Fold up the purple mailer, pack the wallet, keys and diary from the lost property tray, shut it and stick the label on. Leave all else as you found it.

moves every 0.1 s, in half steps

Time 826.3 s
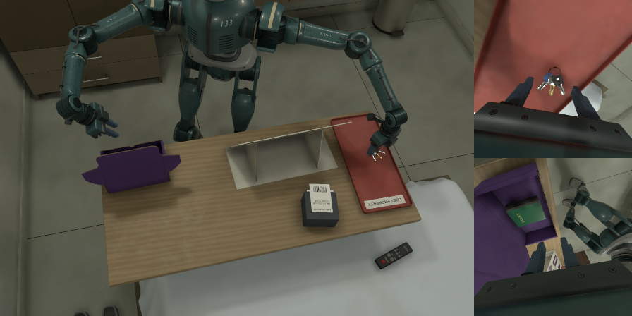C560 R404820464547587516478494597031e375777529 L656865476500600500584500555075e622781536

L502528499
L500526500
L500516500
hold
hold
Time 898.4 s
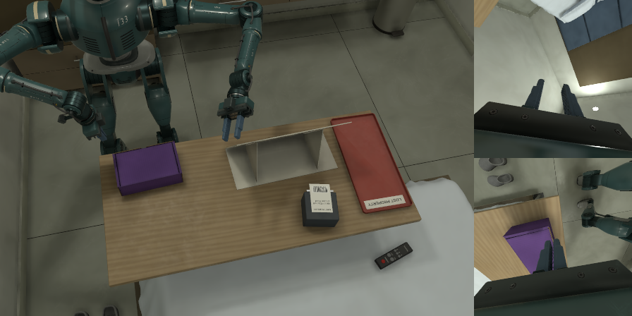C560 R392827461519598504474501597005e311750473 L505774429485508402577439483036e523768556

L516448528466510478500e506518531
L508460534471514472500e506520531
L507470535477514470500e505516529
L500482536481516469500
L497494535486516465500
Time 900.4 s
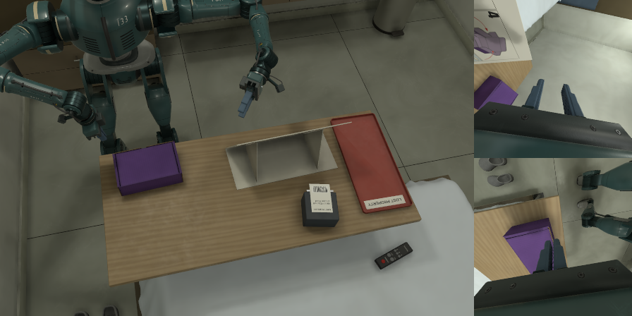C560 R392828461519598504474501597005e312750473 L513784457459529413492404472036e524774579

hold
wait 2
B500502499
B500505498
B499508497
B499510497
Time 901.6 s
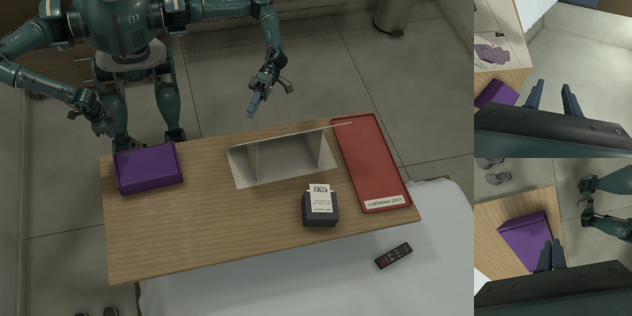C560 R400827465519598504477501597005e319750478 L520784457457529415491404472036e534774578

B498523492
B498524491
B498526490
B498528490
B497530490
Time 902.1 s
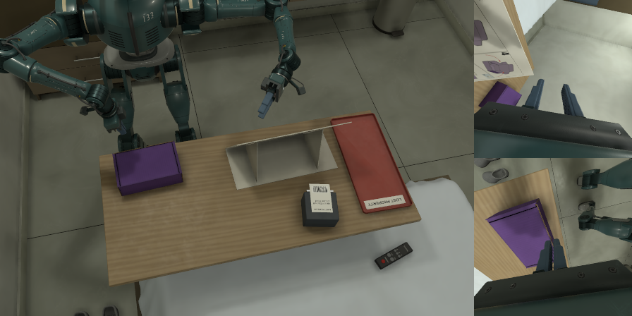C560 R410828469520598503481501598005e329750485 L530784457454529416490404472036e548774577

B497532489
B497533488
B497534488
B497535488
B497536487
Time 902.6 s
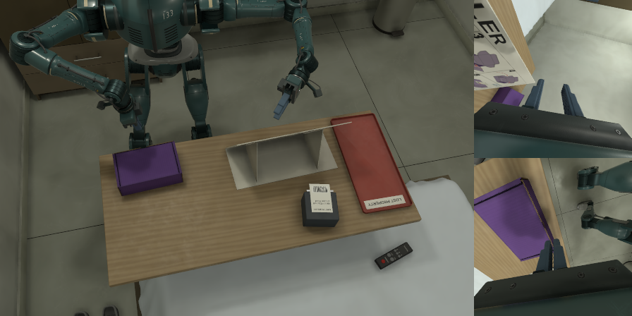C560 R424828474520598502485501599005e344750493 L543784456450529418489404473036e566774576

B497537487
B497538487
B497538487
B497538486
B497539486
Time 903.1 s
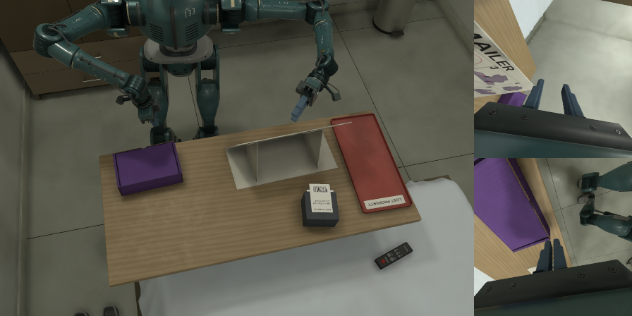C560 R439828478520598501490501600005e360750502 L557784455446529421488404473036e586774573

B497540486
B496540486
B496539486
B497539486
B497538486
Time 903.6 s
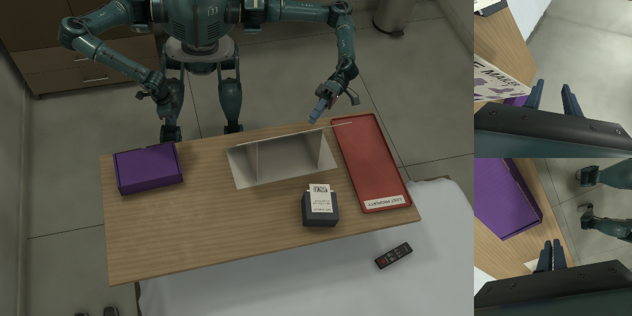C560 R455827482520598500496501600005e378750510 L572784452441529424486404474036e608774569

B497538486
B497537487
B497537487
B497536488
B497535488
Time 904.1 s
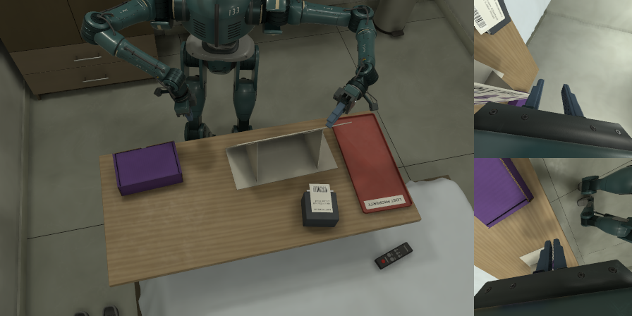C560 R470828485520598499501501600005e394750517 L586784449438529427485404475036e627774563

B497533488
B497531488
B497530489
B498529490
B498527491
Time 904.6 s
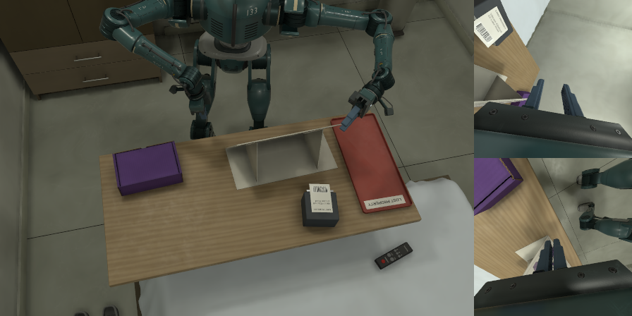C560 R483827487520598498505501600005e409750522 L597784446435529430484404475036e643774558

B498525491
B498524492
B498522492
B498519493
B498517494
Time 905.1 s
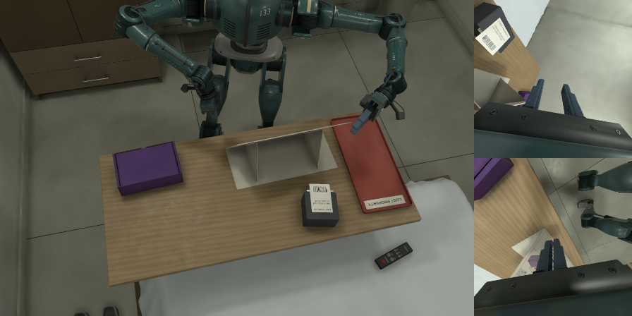C560 R492828488520598498508501600005e420750525 L605784443433529432483404476036e655774554

B498515495
B499513495
B499510496
B499508497
B500506498
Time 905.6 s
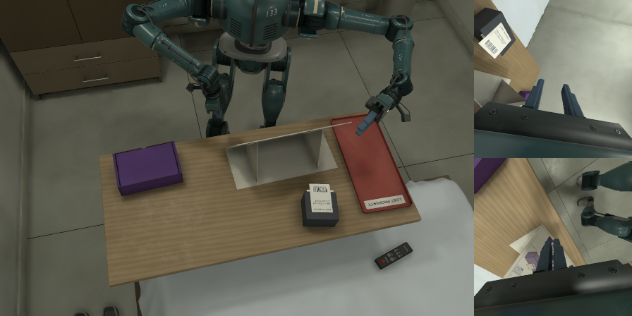C560 R497828488520598497510501600005e425750527 L609784442432529433483404476036e661774552

B500504499
hold
hold
L504502499
L528522491506498498500
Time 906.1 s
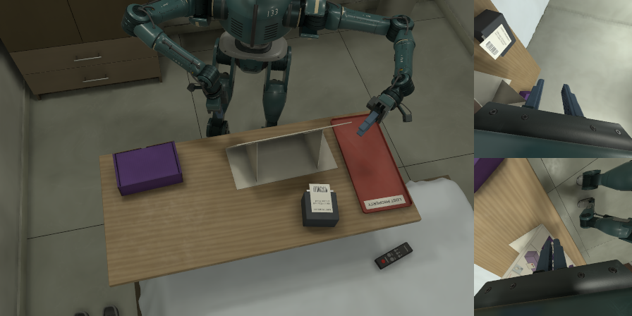C560 R497828488520598497510501600005e426750527 L610785442432530433483405476036e662774552

L555544483510496497500
L559558482512496496500
L551568484512498496500
L534580489
L517590492
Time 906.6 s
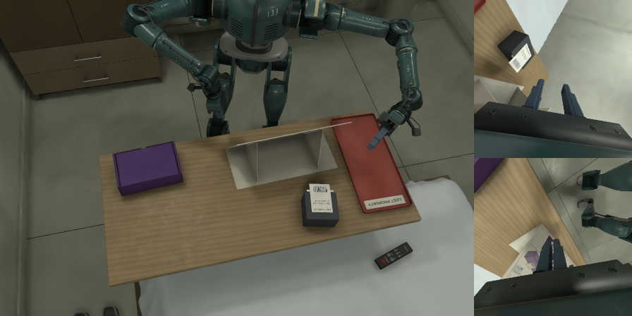C560 R497828488520598497510501600005e426750527 L623803438434537435481407467036e662775549

L506598495
L497600500
L488592501
L480580500
L473570501
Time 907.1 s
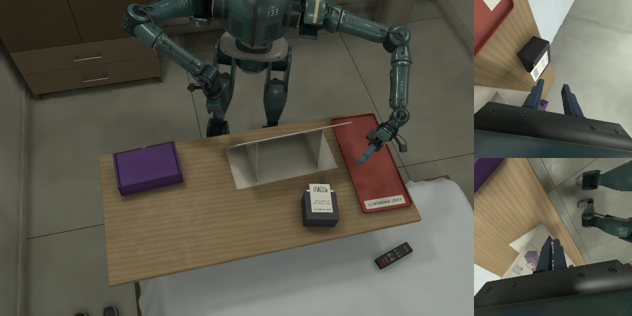C560 R497828488520598497510501600005e426750527 L620828438434537435481407467036e660780544

L468566501
L464562502
L466556501e490514480
L478536501502498499500
hold
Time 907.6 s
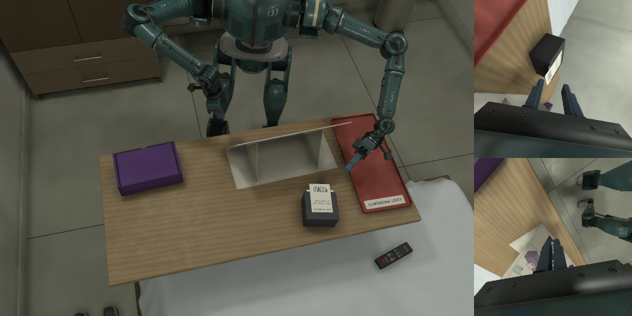C560 R497828488520598497510501600005e426750527 L613841438434537434481408467036e658784539

hold
hold
hold
hold
L484512495498500507493
L467524493495500514500
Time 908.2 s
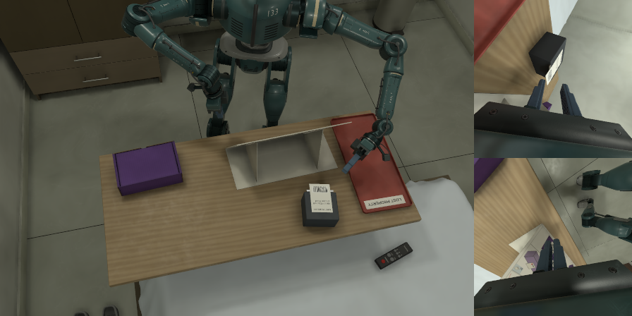C560 R497827488520598497510501600005e426750527 L610843438433534434484407468029e657785538

L460530490493500518500
L461528492493500518494
L460528490495500516500
L463522488497498515500
L469516486497498510500
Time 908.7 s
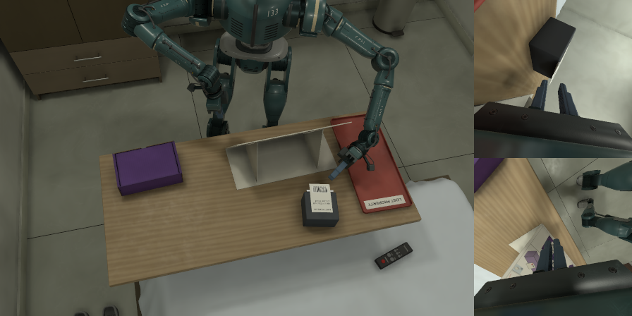C560 R497828488520598497510501600005e426750527 L600850435429520432499404472023e652795532

L475508484500500503500
L477504480
L479504479
L477504480
L480502480
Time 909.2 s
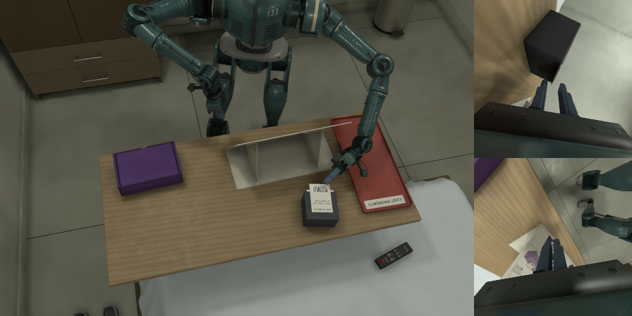C560 R497828488520598497510501600005e426750527 L593851429429520432499404472023e648799527

L487500487
hold
hold
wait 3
L501502502
hold
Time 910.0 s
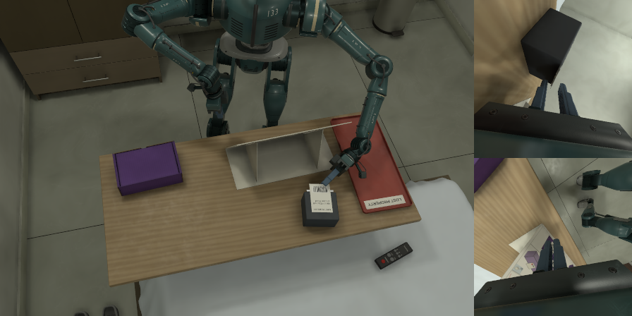C560 R497828488520598497510501600005e426750527 L592852428429520432499404472023e647800526

hold
hold
L502500499500500500478
hold
hold
hold
